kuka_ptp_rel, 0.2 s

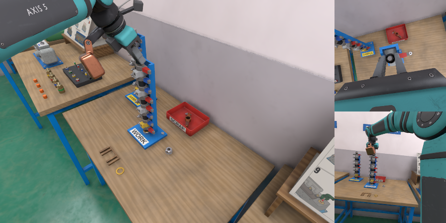R joints -42 5 83 -19 67 -140, 656 448 366, 50 5 -87, 10 -100 0, 25. Base. Camera 406 -83 633, 43 63 -65, 82 -57 0

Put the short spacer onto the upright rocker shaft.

PTP_REL {A1 -0.01, A2 -0.04, A3 0.45, A4 -0.06, A5 -0.39, A6 0.16}
GRIP(0.0)
